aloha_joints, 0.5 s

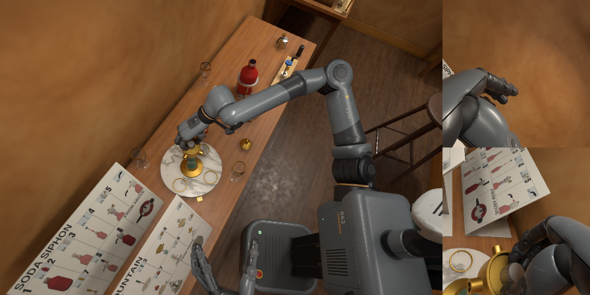R joints 115 91 -113 110 107 -44 7, 604 -290 251, 0 -1 -100, 88 47 -1, 28, tips 17 25 123, 26 69 125, 6 69 125, -13 40 67. L joints 31 49 7 130 -114 49 -76, 476 55 496, 20 -98 7, -98 -20 -2, 96, tips 17 13 122, 29 -106 123, 6 -107 125, -18 -107 121. Torso joints 606. Base. Camera 537 85 1012, -5 -44 -90, -99 -10 10
[0.542, 0.857, 0.118, 2.268, -1.986, 0.862, -1.335, 1.00, 0.017, 0.013, 0.122, 0.029, -0.106, 0.123, 0.006, -0.107, 0.125, -0.018, -0.107, 0.121, 2.016, 1.592, -1.968, 1.916, 1.867, -0.760, 0.118, 0.29, 0.017, 0.025, 0.123, 0.026, 0.069, 0.125, 0.006, 0.069, 0.125, -0.013, 0.040, 0.067, 0.606, 0.000, 0.000, 0.000]

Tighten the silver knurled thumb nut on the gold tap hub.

[0.539, 0.857, 0.119, 2.267, -1.984, 0.861, -1.337, 1.00, 0.017, 0.013, 0.122, 0.029, -0.106, 0.124, 0.006, -0.107, 0.125, -0.018, -0.107, 0.121, 1.621, 1.347, -1.454, 1.369, 2.422, -1.341, -1.138, 0.29, 0.017, 0.025, 0.123, 0.025, 0.068, 0.125, 0.006, 0.068, 0.125, -0.013, 0.040, 0.066, 0.606, 0.000, 0.000, 0.000]
